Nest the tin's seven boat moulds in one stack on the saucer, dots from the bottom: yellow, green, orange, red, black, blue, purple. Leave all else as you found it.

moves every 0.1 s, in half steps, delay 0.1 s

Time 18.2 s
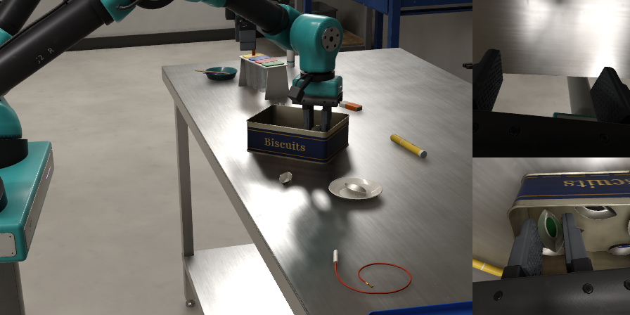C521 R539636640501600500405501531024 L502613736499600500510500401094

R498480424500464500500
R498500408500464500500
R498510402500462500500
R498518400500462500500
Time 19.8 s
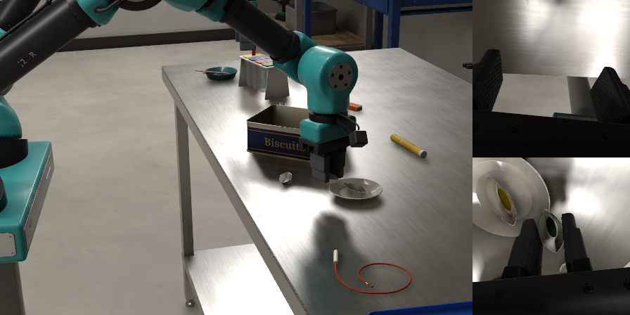C521 R539643587500600500418500442024 L502613736499600500510500401094

R530504505
R550510507
R562514507
R552522505
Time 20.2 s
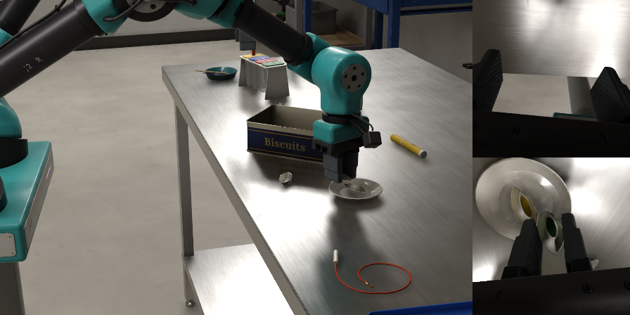C521 R548645589500600500418500442024 L502613736499600500510500401094

R530522503
R512520502
R502516502498500500510
R500506500500500500506
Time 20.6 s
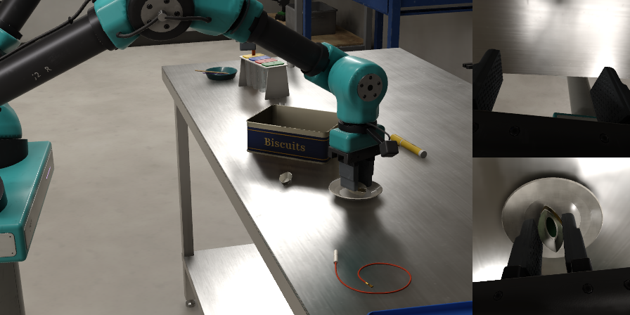C521 R552649589500600500418500442025 L502613736499600500510500401094

hold
R500500498500500500500
hold
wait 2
R500486502500498500500
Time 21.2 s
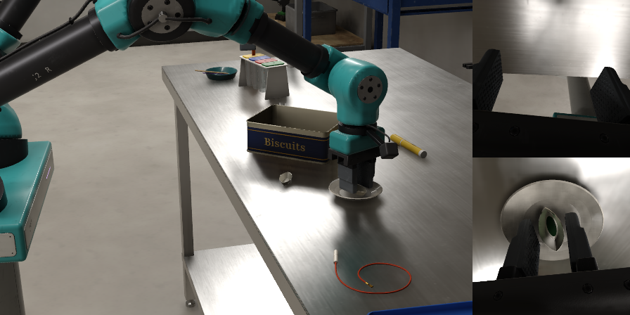C521 R552649589500600500418500442030 L502613736499600500510500401094

R498472506500496500500
R485460528502492502500
R473456551504486502537
R464456573504484502500
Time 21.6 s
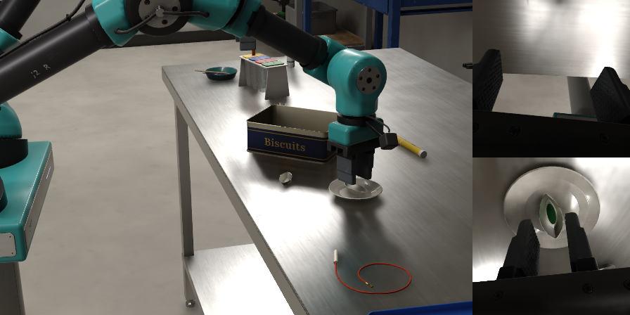C521 R551644591499600501420500440030 L502613736499600500510500401094

R460462581502484504500
R456470589502484504500
R454472591504484504500
R454476589504484504500
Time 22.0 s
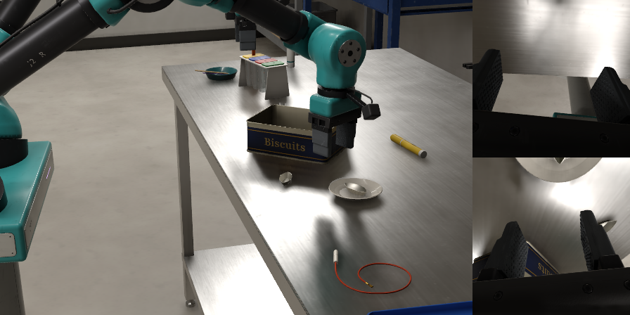C521 R542636609497600502428500430061 L502613736499600500510500401094

R454480589504484504500
R454482591504484504500
R456486593504484504500
R454488593504484504500
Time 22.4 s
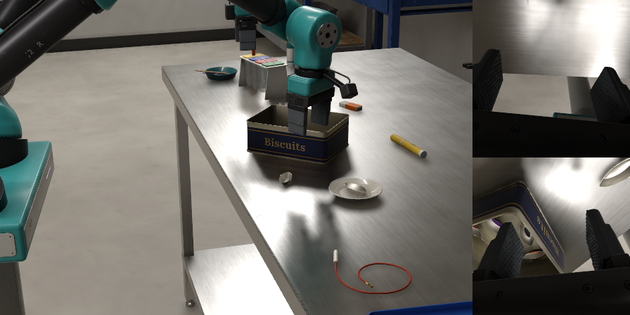C521 R532631628494600504437500422067 L502613736499600500510500401094

R454492591502484504500
R456498587502484504500
R460506579504484504500
R473512553504482504500
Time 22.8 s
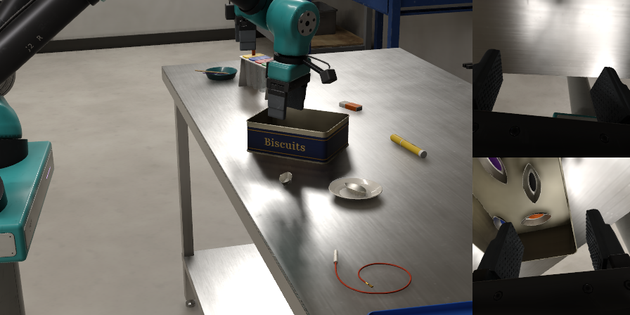C521 R521630650490599505449500414067 L502613736499600500510500401094

R485516530502484504500
R494512512502490504500
R498504504
R502500498500500500500
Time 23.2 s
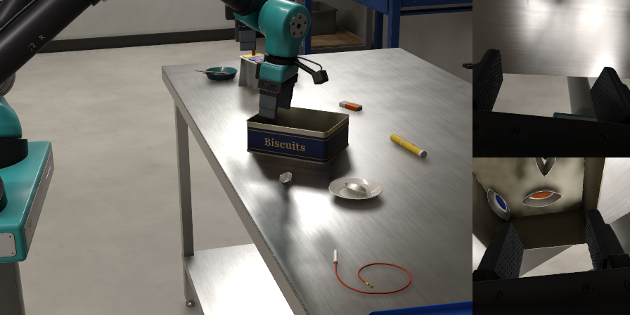C521 R517632656487599506457500410067 L502613736499600500510500401094

R500500500
R500502500
R498506508498500496500
R498514514496500492500
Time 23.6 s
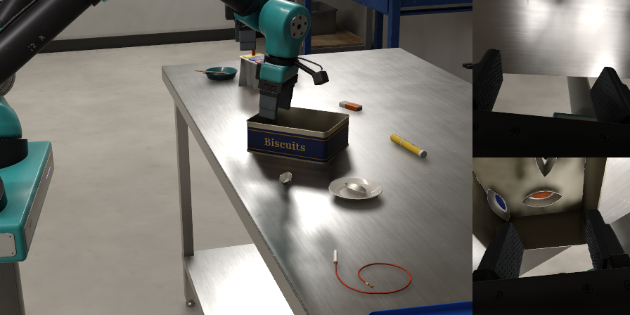C521 R517633657488599505457500410067 L502613736499600500510500401094

R496528520496500490500
R493544522494500490500
R496556516494500490500
R500560504496500490500
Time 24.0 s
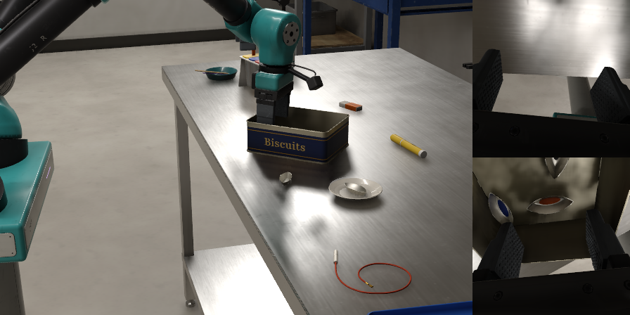C521 R516640660495600502457499410067 L502613736499600500510500401094

R502550498498500492500
R500536500498500494500
R500520500
R500510500
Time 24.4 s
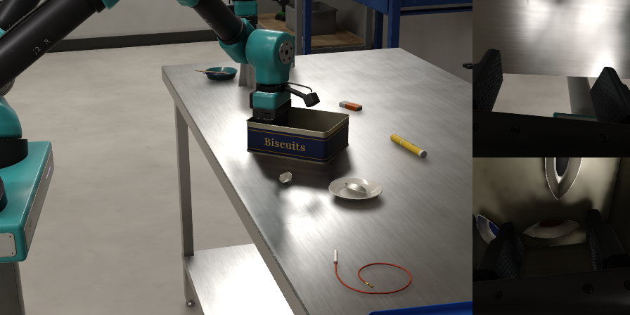C521 R517650660500600500457500410067 L502613736499600500510500401094

R500506500
hold
hold
R500500500500500500488
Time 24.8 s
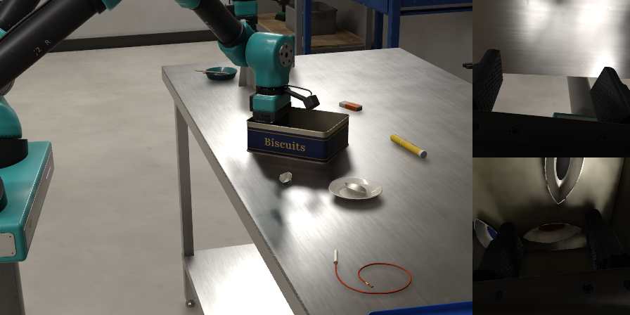C521 R517650660500600500457500410067 L502613736499600500510500401094

hold
hold
hold
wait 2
R500486500
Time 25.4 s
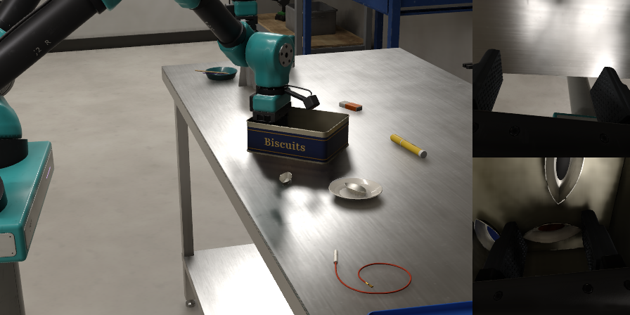C521 R517650660500600500457500410059 L502613736499600500510500401094

R500468500500496500500
R500442500500486500500
R504422494500476500500
R515418472500470500500
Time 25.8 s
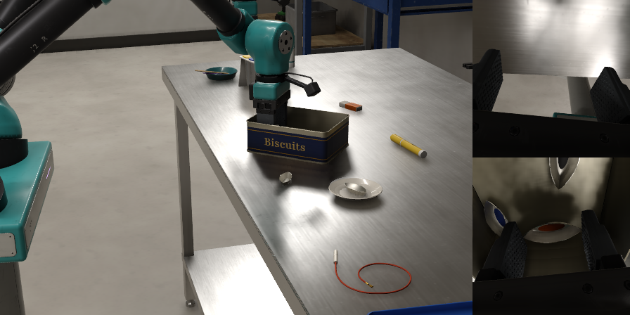C521 R517639660501600500466500406059 L502613736499600500510500401094

R527430449500468502500
R542454429500468502500
R548476415498470500500
R552494407498470500500
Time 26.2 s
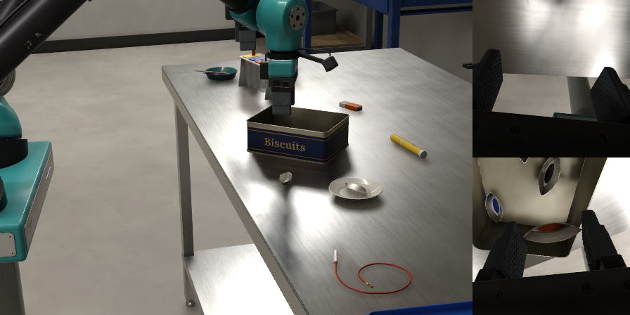C521 R524629648500600500486500401059 L502613736499600500510500401094

R552504407500468500500
R552512409500468500500
R550516409498470498500
R550522409498470498500
